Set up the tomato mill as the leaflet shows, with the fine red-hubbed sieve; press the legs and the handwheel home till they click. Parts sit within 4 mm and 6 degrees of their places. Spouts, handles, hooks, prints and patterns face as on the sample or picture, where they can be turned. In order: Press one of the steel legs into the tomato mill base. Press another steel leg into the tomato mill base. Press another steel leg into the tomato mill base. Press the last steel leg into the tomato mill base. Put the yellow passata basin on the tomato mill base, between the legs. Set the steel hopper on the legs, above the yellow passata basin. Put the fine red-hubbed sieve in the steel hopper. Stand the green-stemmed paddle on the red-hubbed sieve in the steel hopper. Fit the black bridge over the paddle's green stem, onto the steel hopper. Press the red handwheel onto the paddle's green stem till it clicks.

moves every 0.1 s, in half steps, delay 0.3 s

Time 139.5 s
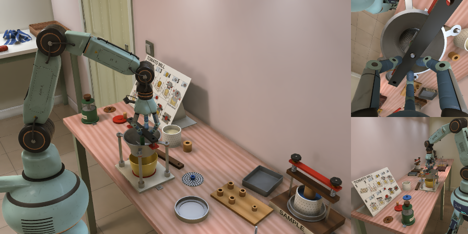C529 R473702583497600498583503556032t500474646i518513644m481513645e395606579

R500510500
R500510500
R500510500
R500510500
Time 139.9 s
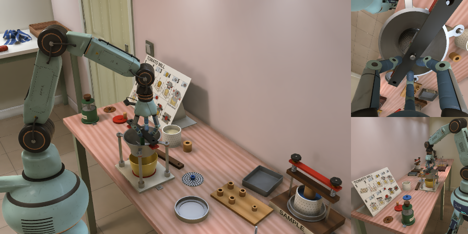C529 R473704583497600498583503556032t500474646i518513644m481513645e395606579

R500510500
R499508499i494494497
R499506499
R500500500
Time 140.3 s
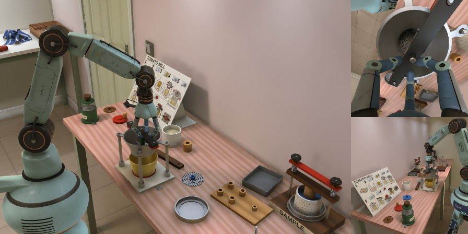C529 R473707583497600498583503556032t500474646i518513644m481513645e397606580

hold
R500500500
hold
hold
hold
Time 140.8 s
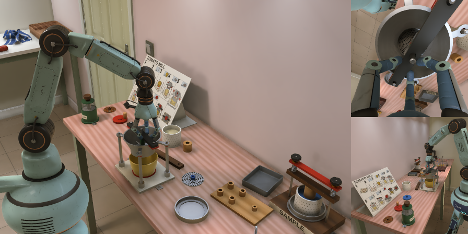C529 R473707583497600498583503556032t500474646i519513644m481513645e397606580

Rt500506498i497496498m504496498
Rt500501500i499499500m501499500
Rt500498500i501501500m498501500
Rt500496500i503502500m497502500
Rt500492499i508504500m492504500
Rt500492500i510504501m490504501
Rt500495500
Ri505501501m495501501
Ri503500501
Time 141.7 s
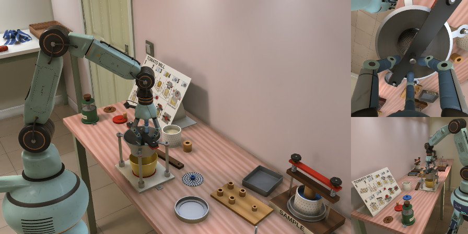C529 R473707583497600498583503556047t500466646i525517645m475517645e397606580

hold
hold
R500484500t500490500i509505500m491505500
R500464500t500478500i519511500m481511500
R500440503t500479500i519511500m481511500
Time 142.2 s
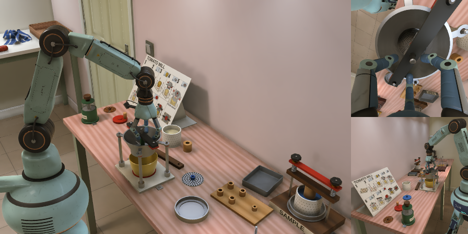C529 R473707583497600498583503556054t500464646i530518646m470518646e397606580

R496422510501496499500
R486420534504490493500
R476428560508484489500
R467458583510478484500
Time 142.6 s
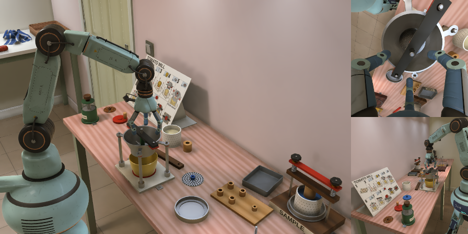C529 R472697583498600498583503556093t500445647i547527647m453527647e394605579

R463488595510474481500
R462508602510472481500
R461520601510472481500
R462530597508472486500
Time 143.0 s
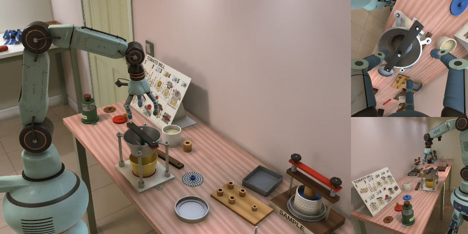C529 R467685598508600504574492567099t500442646i550529646m450529646e381603579

R462536597507472487500
R465542597506474491500
R465548594506474494500
R468552591506474494500
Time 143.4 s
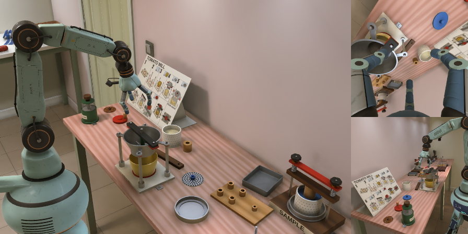C529 R459690619518598512557480580099t500442646i550529646m450529646e372602579

R466554590504474496500
R466556590503474497500
R468558591501476499500
R468558591497476500500
